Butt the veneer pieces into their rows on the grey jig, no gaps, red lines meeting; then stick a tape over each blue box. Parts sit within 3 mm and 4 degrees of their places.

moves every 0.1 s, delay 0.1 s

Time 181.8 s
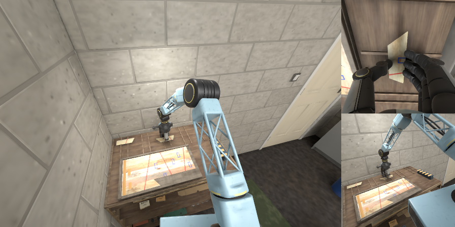C538 R488712438501600500476500597026t500474676i530523678m500524678r470524678e530564364

Rt500503499i500499499m500500499r500499499
R500500500t500505498i500498499m500499499r500498499
R500496500e505499500
R500489500e506494497
R501480497
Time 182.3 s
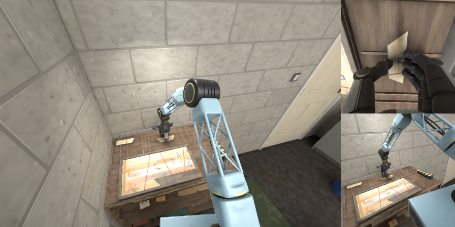C538 R488711438501600500476500597025t500474676i530522678m500522678r470523678e530564364

R501475491
R503477474501500500500
R505483457
R507491441501499501500
R507497433501499501500
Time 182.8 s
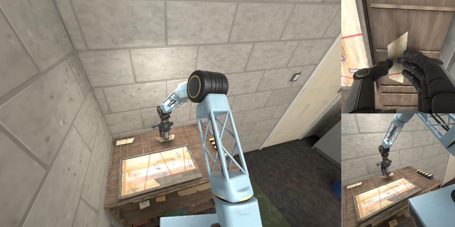C538 R489701428500600501476499597025t500474676i530522678m500522678r470523678e532552356

R508500429501499500500
R508499428501500500500
R508500428501500500500
R509502429501499500500
R508506429501499500500
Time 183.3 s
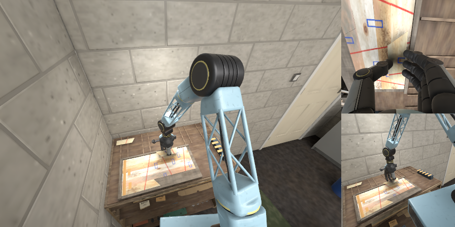C538 R493700392499600505475495597025t500474676i530522678m500522678r470523678e530534337

R508510430501500500500
R508512436501500500500e483490477
R507512442501499500500e483494482
R506511453e481497486
R504508465500500500500
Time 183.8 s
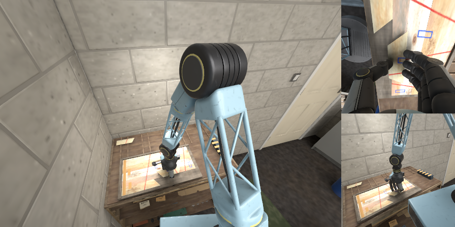C538 R497705357498600509474491596025t500474676i530522678m500522678r470523678e521527322

R502505481
R501502493
hold
R500500500
hold
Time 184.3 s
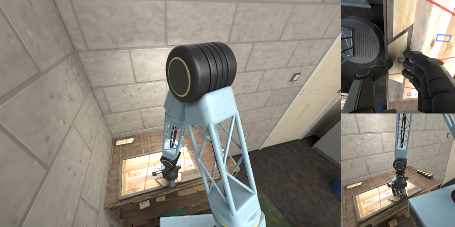C538 R498707347498600509474491596025t500474676i530522678m500522678r470523678e515526318

R495502501500501500500
R488506504500503500500
R486506504
R491504503
R497500501500500501500
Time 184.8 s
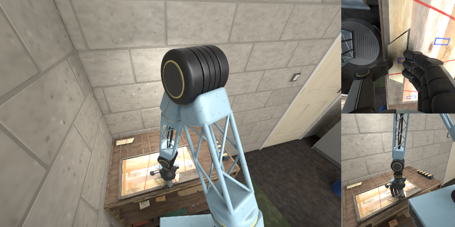C538 R494709348498600509476491597025t500474676i530522678m500522678r470523678e511528319

R500500500
hold
hold
hold
R500500500t500504499i500498499m500499500r500499500
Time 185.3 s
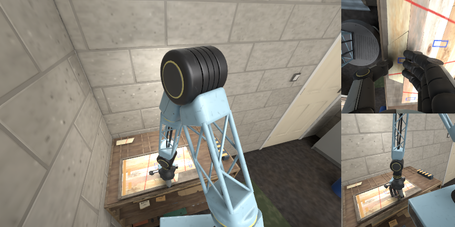C538 R493709348498600509476491597025t500474676i530522678m500523678r470523678e511528320

Rt500501499i500500499m500501500r500500499
Rt500499500i500503499m500502500r500502500
Rt500498500i500503500m500503500
hold
Rr500501500
R499499501
R497499503
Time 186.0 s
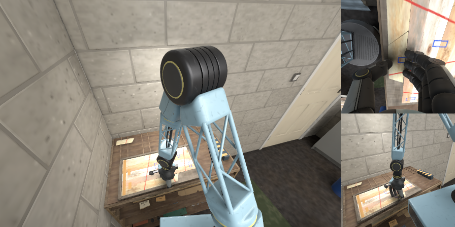C538 R493709348498600509476491597029t500473676i530525678m500526678r470525678e511528320

R497500504
R498500503
R498500502
hold
R500500499t500502500
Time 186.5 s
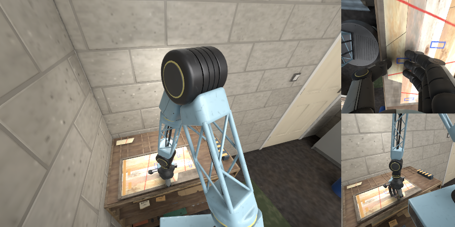C538 R492709350498600508476491597031t500471676i530525678m500526678r470525678e512529321

R501499496
R499494491
R495486485
R494486485
R497493492
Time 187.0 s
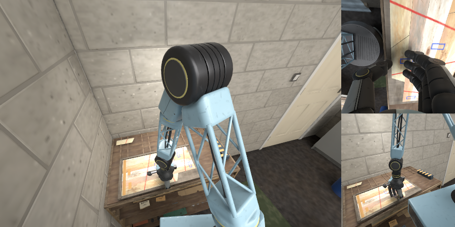C538 R491706345498600509476491597029t500473676i530525678m500526678r470525678e512526317

hold
hold
R499499501t500499500
R493496506t500498500i500502500m500501500r500502500
R485493514499499500500
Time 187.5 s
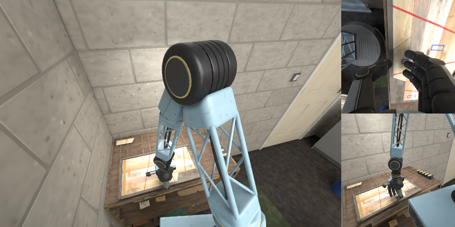C538 R490705345498600509476491597029t500473676i530525678m500526678r470525678e513525315

R472491527
R461491539499500500500
R453495546498500500500e499516529
R450498548e494521533
R450500548499500500500e489525532
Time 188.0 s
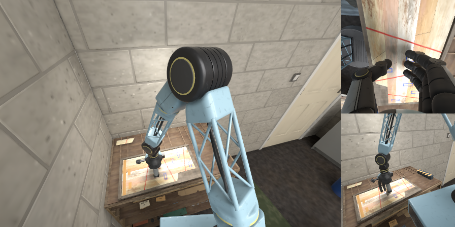C538 R472701362498600506475494597032t500471676i530527678m500526678r470527678e516529323

R450500548499500500500
R449500548
R450500548499500500500
R450501547
R450501548500499500500
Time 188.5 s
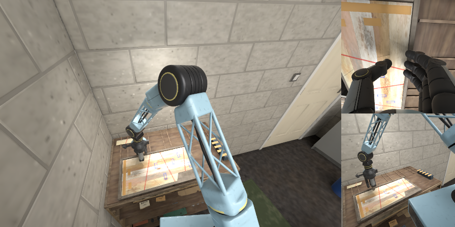C538 R445701388500600503475497597032t500471676i530527678m500526678r470527678e508543339

R450500548500499501500
R451500547499500501500
R453502545
R455505543500500500500
R459507540
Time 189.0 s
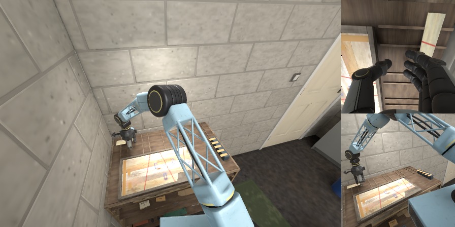C538 R419702412500600500475500597032t500471676i530527678m500527678r470527678e496564352

R463508537500499500500e477550515
R467508533e479549512
R474507526
R481505517
R490502508501500501500
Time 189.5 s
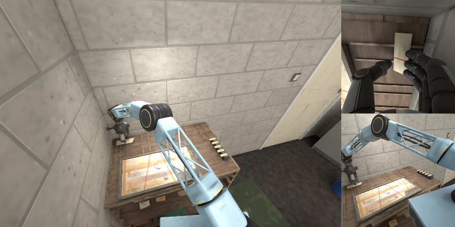C538 R403705429501600499474501597032t500471676i530527678m500527678r470527678e483590359

hold
R501500501
hold
R500502500
R500508501501501500500
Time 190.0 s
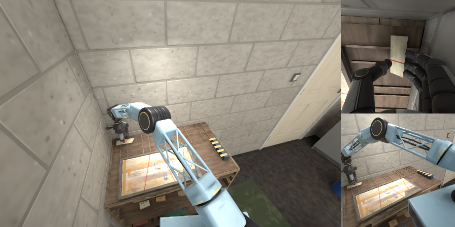C538 R401706430500600500474500597032t500471676i530527678m500527678r470527678e481594359

R500513502501502500500
R500513502
R500509501
R500505500
R500503499
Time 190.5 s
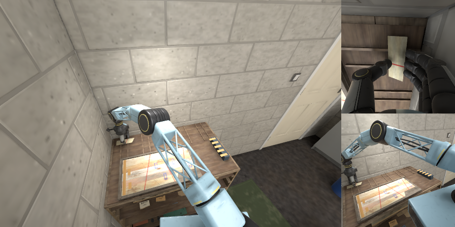C538 R401711431500600501476500597032t500471676i530527678m500527678r470527678e480597360

hold
R501500500
hold
hold
Rt500502500i500498500m500498500r500498500
Rt500505500i500495500m500496500r500495500
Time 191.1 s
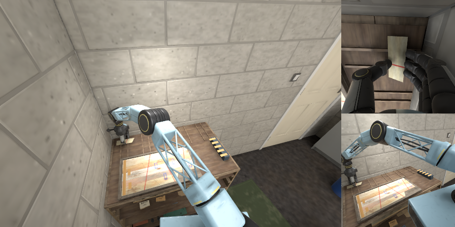C538 R401712431500600501476499597032t500471676i530527678m500527678r470527678e480597360

R500500500t500505500i500495500m500496500
Rt500505500i500495500m500496500r500495500
Rt500501500i500499500m500501500r500500501
Rt500503498i500498499m500499499r500499499
R500499500t500505498i500497499m500498499r500498499
R500494500
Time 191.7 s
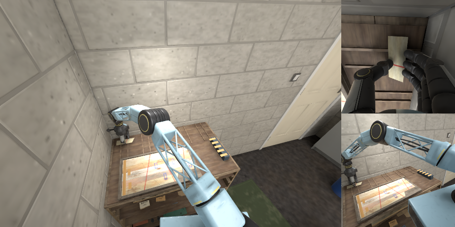C538 R401712431500600501476499597025t500475676i530523678m500523678r470523678e480597360

R501488500500501500500
R504479498500503500500
R509475495500506500500
R523477487499515500500
R537484479499525500500
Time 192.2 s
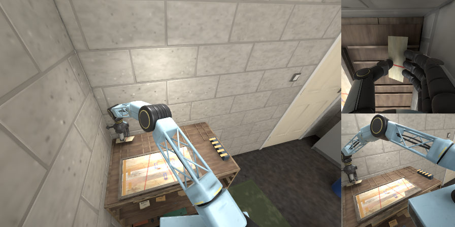C538 R403703429500600501483499599025t500475676i530523678m500523678r470523678e482591358

R548491473499532500500
R552496469499535500500
R557499468498538500500e525453483
R560499466498540500500e525455480
R563499465498542500500
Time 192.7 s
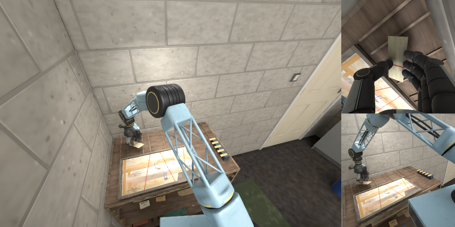C538 R430700415499600500544501590025t500475676i530523678m500523678r470523678e494564350

R563499464498542500500
R563500465498542500500
R563500465498542500500
R562500464499542500500
R562499464499542500500
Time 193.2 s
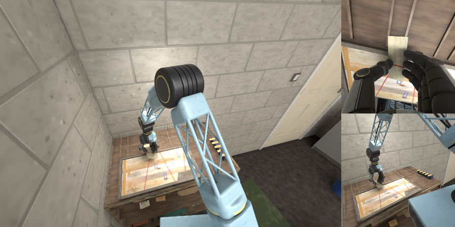C538 R463700396496600499594504534025t500475676i530523678m500523678r470523678e505543337

R562499464499542501500
R562500465499542501500
R562501464500542500500
R562501464500542500500
R562504464500541500500
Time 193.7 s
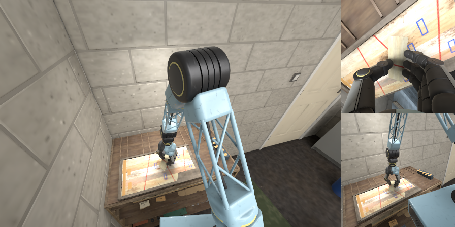C538 R495700377494600503591507458025t500475676i530523678m500523678r470523678e515530324

R563509465500541500500e524490495
R558512467500539500500
R553513470500536500500
R544512474500530500500
R533510481500522499500
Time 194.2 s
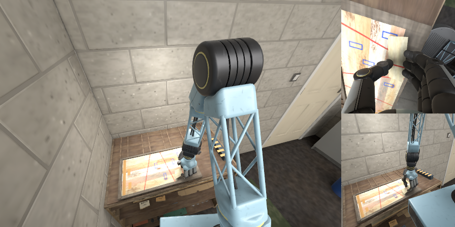C538 R525705359496600508541509409025t500475676i530523678m500523678r470523678e529525323

R520506488500514499500
R508503494
hold
hold
hold
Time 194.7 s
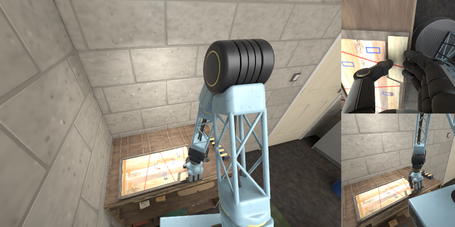C538 R533708355498600508525509403025t500475676i530523678m500523678r470523678e536526325

R493503502
R488506503
R489506503
R495502501
R499500500
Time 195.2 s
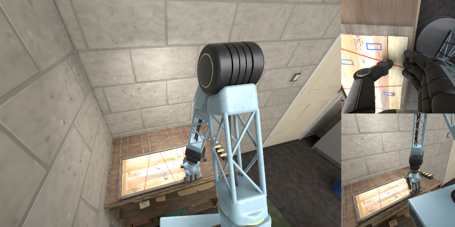C538 R529710356499600508525508404025t500475676i530523678m500523678r470523678e533527327

R500500500500500501500
hold
hold
hold
hold
